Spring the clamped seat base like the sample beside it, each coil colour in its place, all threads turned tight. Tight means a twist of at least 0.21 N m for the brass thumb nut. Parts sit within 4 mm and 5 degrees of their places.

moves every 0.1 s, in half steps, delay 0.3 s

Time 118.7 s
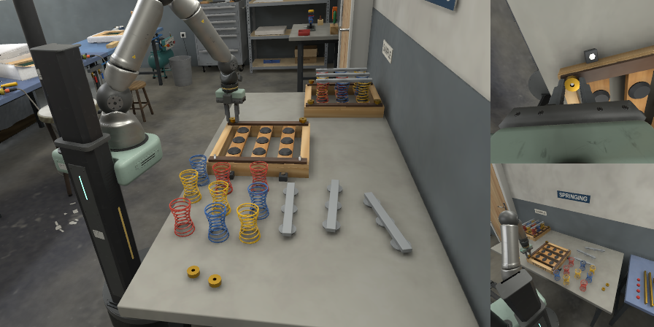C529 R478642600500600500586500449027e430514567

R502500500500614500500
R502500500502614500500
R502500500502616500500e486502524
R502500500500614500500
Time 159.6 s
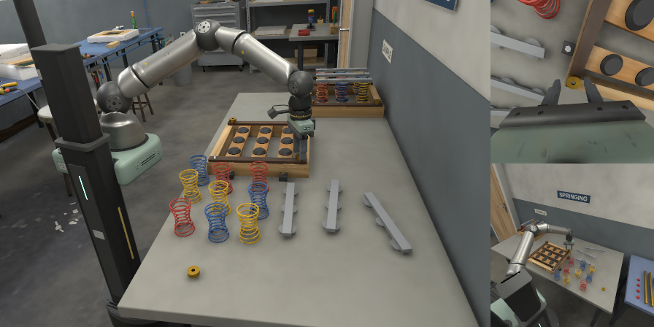C529 R534636508500600500471500596046e466548560

R431484401500414500500
R429494399500412500500
R428500397500410502500
R428500397500408502500
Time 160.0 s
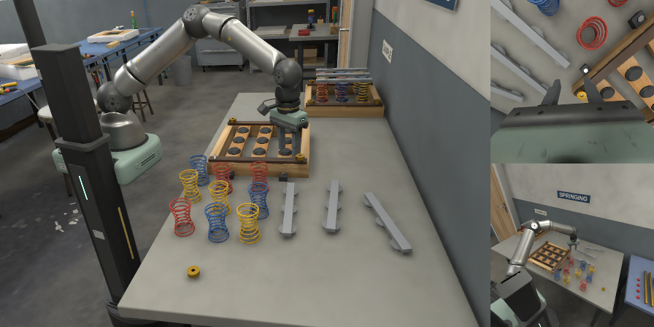C529 R521627489501600500425501567046e459536548

R428500397500408500500
R427500399500410500500
R427500399500410500500
R430500397500410500500
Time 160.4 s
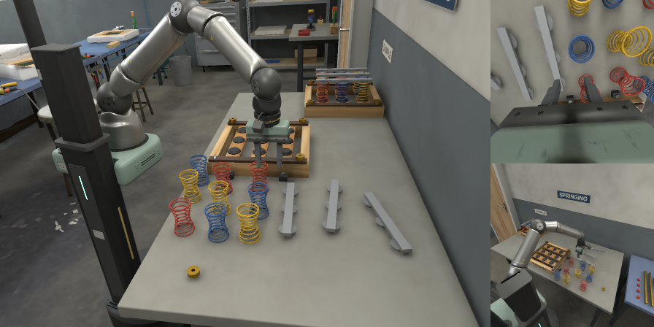C529 R505627467500600500400500504046e453531531

R430500397500410500500
R429500399500410500500
R429504399500408500500
R427514399500410500500
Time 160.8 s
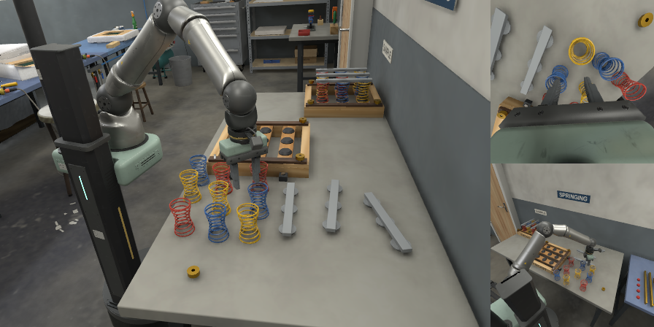C529 R489627444500600500420500440046e445529513

R431538401498412500500
R435560404498414500500
R441576415500420500500
R448580428500428500500
